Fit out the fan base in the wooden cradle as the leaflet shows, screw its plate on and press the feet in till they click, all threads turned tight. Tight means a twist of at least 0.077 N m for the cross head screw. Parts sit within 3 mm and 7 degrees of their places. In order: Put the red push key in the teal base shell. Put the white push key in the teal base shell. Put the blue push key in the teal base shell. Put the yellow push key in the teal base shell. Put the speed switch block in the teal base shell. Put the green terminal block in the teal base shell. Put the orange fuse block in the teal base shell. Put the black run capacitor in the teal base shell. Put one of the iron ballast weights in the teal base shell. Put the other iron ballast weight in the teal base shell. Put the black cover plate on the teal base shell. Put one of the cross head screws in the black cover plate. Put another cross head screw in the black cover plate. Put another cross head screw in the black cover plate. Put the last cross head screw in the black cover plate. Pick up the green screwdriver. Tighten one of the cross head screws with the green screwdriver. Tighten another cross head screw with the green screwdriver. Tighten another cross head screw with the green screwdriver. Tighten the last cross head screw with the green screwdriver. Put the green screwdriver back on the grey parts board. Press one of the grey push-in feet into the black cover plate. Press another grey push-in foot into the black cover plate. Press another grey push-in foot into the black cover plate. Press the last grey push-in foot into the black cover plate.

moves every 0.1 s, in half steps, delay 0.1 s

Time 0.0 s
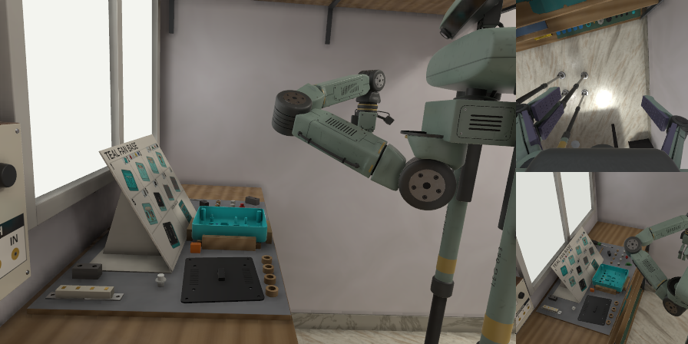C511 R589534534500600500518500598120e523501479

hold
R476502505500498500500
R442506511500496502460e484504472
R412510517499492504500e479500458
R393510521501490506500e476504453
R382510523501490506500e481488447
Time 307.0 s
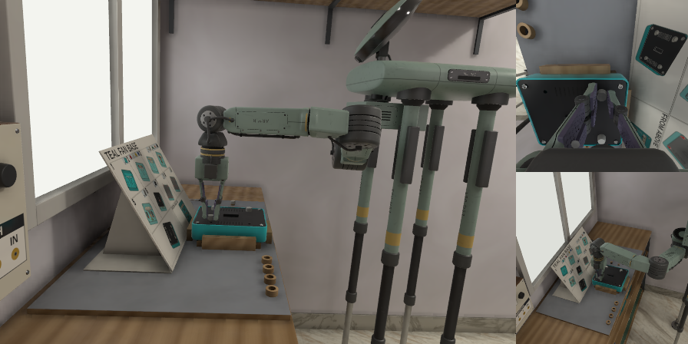C511 R473569472500600500400500496016e563506458

R500508502
R500508500
hold
hold
hold
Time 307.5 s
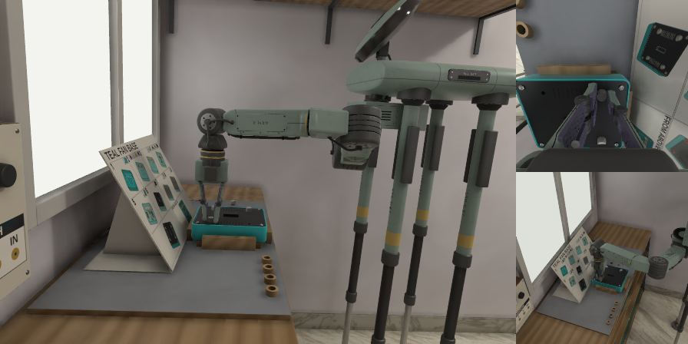C511 R473571472500600500400500496016e563507458

hold
R500504502
R500510502
R500516502
R500520502
R500524502
R498528502
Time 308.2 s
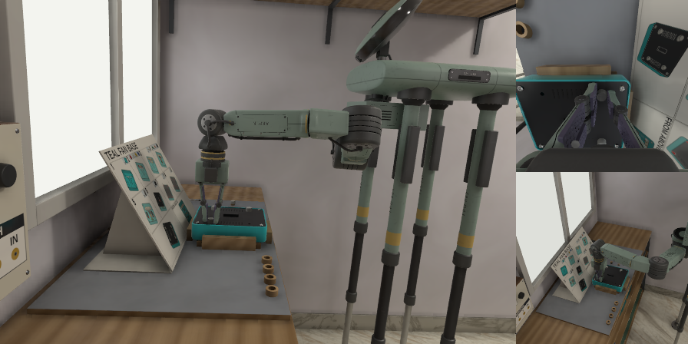C511 R474571472500600499400500496016e563507458

hold
hold
R500516502
R500504502
R500500502
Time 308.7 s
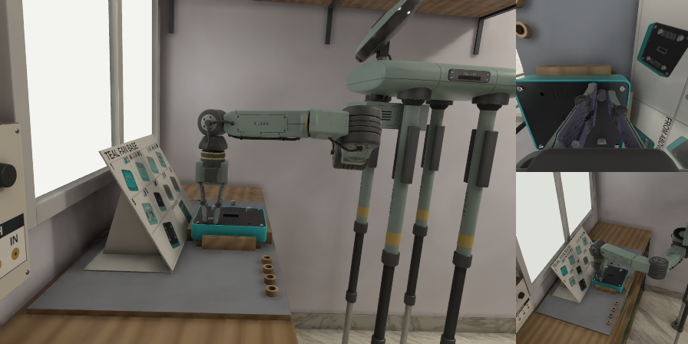C511 R474571472500600500400500496016e563507458

R498496502
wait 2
R500498502500500500511
R499494504
R499470506500504500500
R501444515500508500517
R503444542500514500500
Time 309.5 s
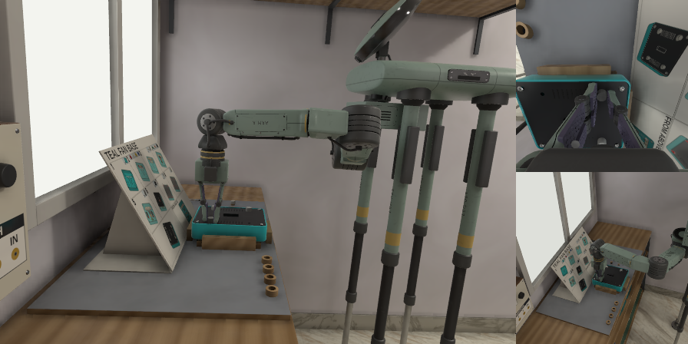C511 R473568473500600499400500498020e563504459

R507470569502520500500
R507494594502528500500
R510510609500532498500
R509514615500534498500
R510516619500536500500
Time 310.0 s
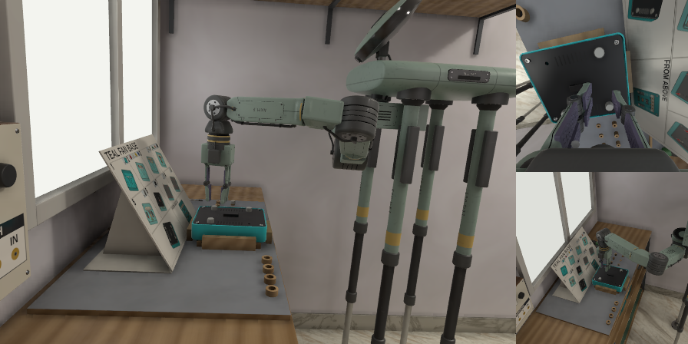C511 R475563495500600499402500521034e558502461

R510514617502536500500
R511510615502538498500
R510510619502538498500
R510510617500536500500
R510508617500538500500e432494538
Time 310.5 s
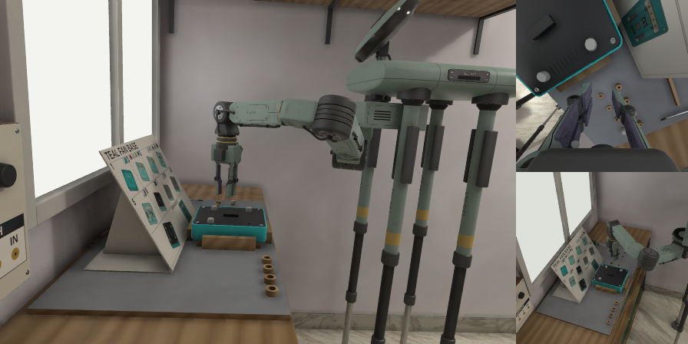C511 R478566527500600500415500553034e543502467

R510506619502538500500e427502543
R511508615502534500500e417534543
R510512611502532500500e418536547
R509528596502530498500
R506542573500524500500
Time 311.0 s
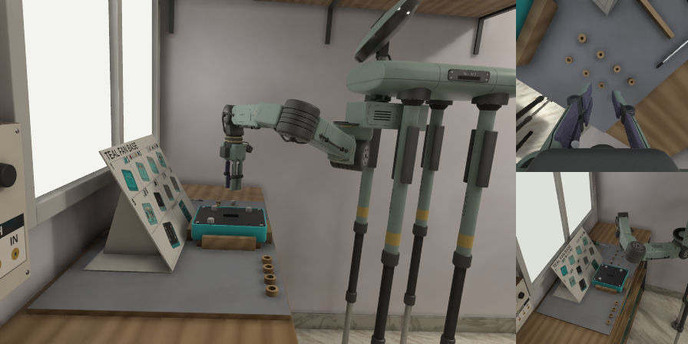C511 R481569558500600500437500578034e522507479

R505550542500516500500
R501546515502508500500
R500530502
hold
hold
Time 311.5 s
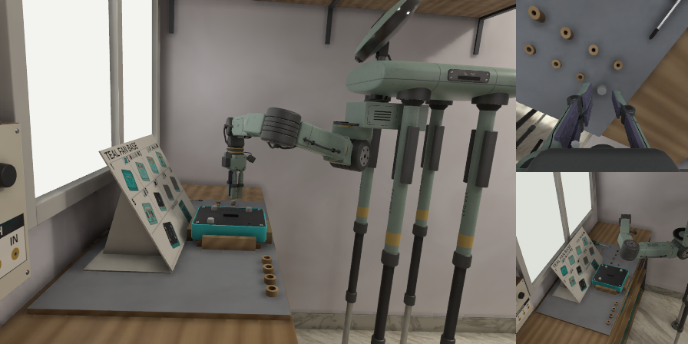C511 R482579566500600500445500584034e517511483

hold
hold
R500510500
R500522498
R500526498
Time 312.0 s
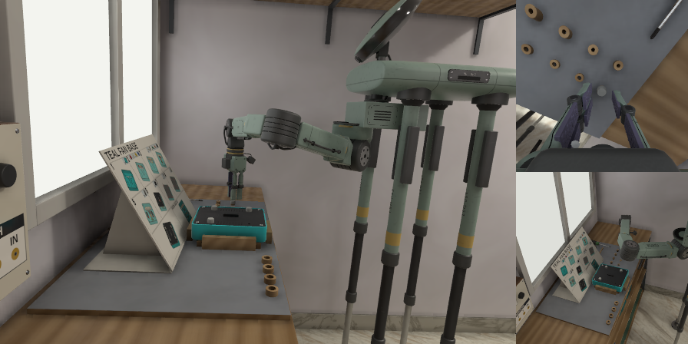C511 R482581566500600500445500584034e517512483

R500522500
hold
R500504500
hold
R500500500500500500475
hold
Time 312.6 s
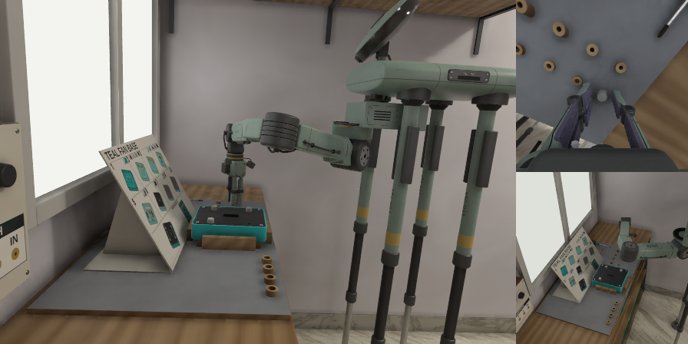C511 R482584565500600500445500584034e516514482

hold
hold
hold
hold
hold
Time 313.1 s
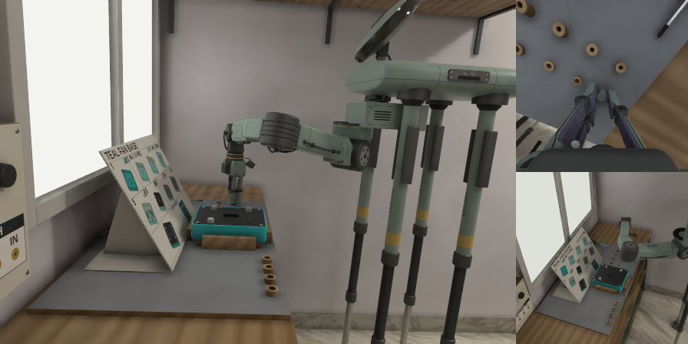C511 R482584565500600500445500584017e516514483

hold
hold
hold
R500464498500496500500
R501426494500492500500
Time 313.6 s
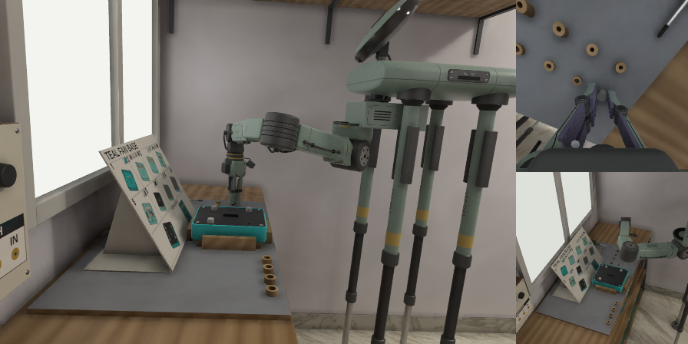C511 R482584565500600500445500584017e517512482

R504404480500484500500
R507410459500476500500
R512438429500470500500
R518470402500468498500
R521492388500468498500
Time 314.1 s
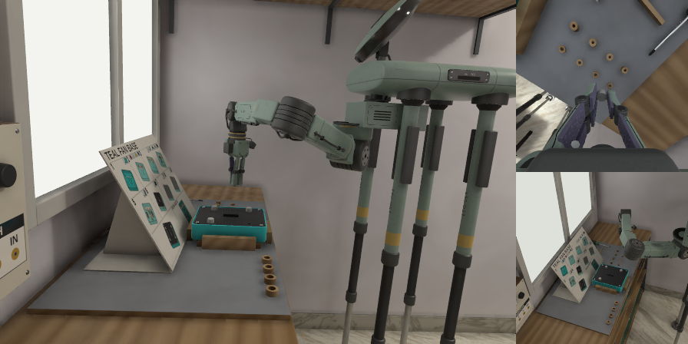C511 R484563554499600500430499571017e531504473

R523500382498466498500
R524504378498464500500
R523502380498464500500
R524502378498462500500
R523500380498462500500
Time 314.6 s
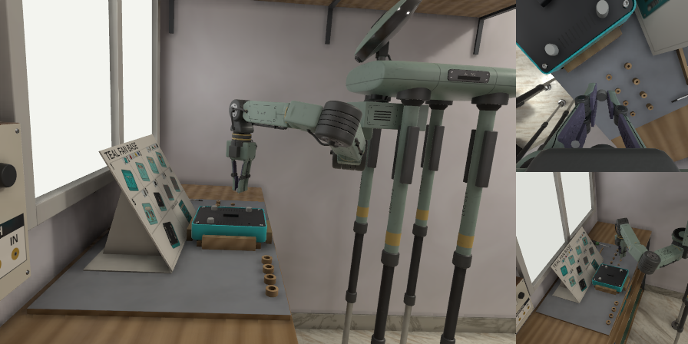C511 R490563522500600501411499545017e559507459

R523500380498464500500
R523498380498466500500
R523496380500466500500
R522496384500466500500
R520502396498472500500
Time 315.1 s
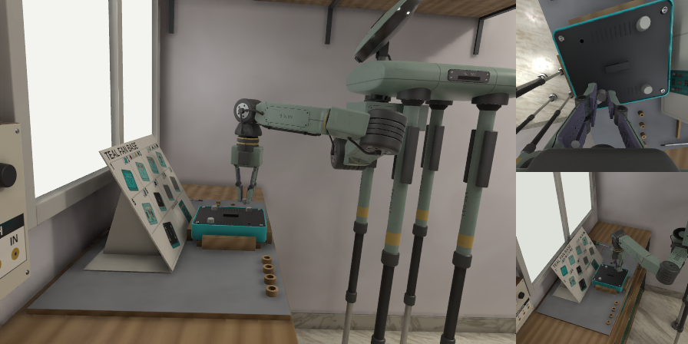C511 R496563490499600501401499513017e581510456

R517512407498476500500
R511526443498484500500
R503532476498492500500
R499524494
R500508500
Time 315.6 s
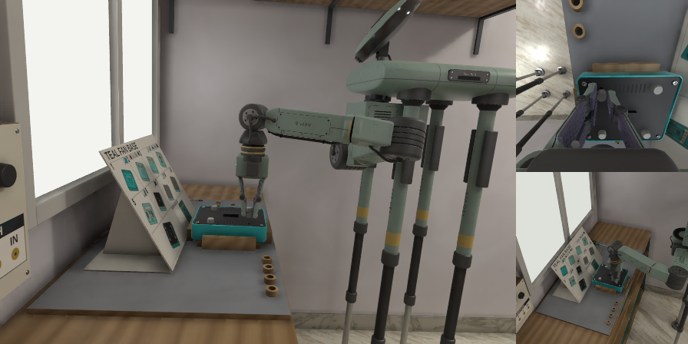C511 R499568473500600500400500497017e588513455

R500500500500500500500
hold
hold
R500504500
R502508500
